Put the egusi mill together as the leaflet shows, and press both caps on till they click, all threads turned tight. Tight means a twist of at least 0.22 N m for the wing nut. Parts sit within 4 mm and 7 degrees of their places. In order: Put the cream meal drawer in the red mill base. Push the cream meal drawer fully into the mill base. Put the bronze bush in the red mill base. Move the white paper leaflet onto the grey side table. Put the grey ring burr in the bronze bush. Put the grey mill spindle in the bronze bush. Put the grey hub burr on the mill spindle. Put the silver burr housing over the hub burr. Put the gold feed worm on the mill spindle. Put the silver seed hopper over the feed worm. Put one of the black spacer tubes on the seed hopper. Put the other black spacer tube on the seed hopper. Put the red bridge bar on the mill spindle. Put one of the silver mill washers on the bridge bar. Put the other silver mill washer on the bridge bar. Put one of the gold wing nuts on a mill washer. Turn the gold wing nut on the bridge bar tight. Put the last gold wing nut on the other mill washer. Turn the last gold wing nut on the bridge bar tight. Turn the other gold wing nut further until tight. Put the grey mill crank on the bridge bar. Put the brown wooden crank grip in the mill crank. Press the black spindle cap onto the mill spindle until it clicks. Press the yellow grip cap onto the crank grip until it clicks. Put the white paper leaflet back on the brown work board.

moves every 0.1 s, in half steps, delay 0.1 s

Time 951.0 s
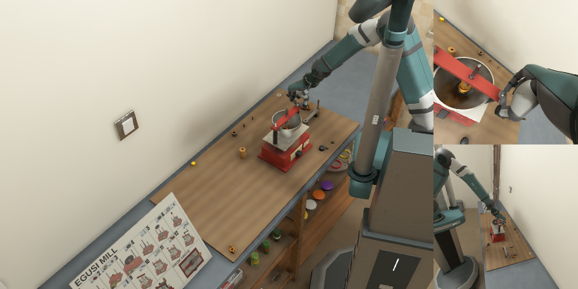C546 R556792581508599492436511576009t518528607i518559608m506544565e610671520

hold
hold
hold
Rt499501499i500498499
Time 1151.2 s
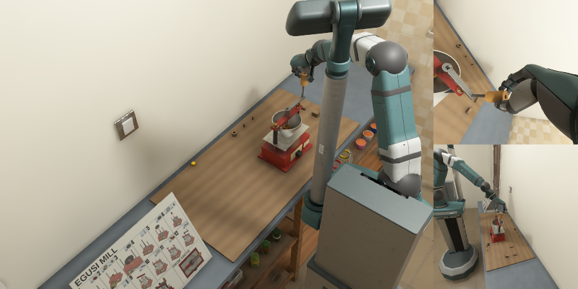C546 R561757585529591530429499571020t516527624i525562626m507562625e590668475

R500506500498504502500
R500508500
R500510500500502502500
R500510500
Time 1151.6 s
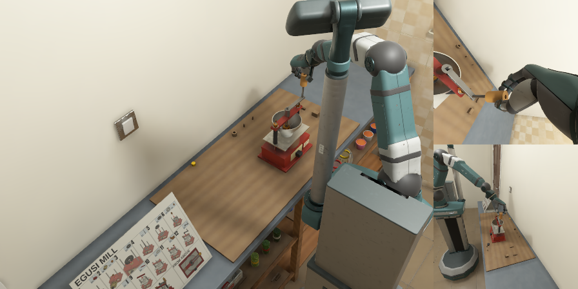C546 R561759585528592528431499572020t516527624i525562626m507562625e590669476

R500510498
R500506498
hold
hold
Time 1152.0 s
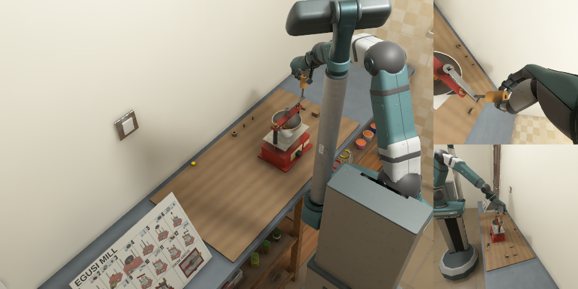C546 R561760585528592528431499572020t516527624i525562626m507562625e590669477

R500514500
R498530500
R498538500498500500500
R498536498
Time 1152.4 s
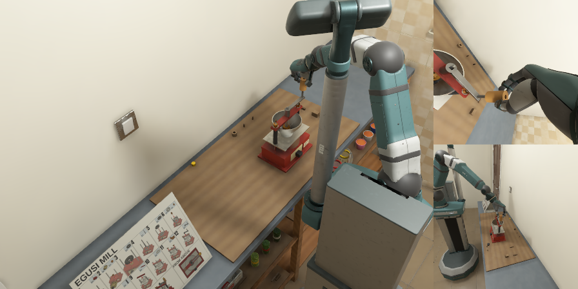C546 R560765585528592528431499572020t516527624i525562626m507562625e589670479

R500536498
R500534498
R500526498
R498520498
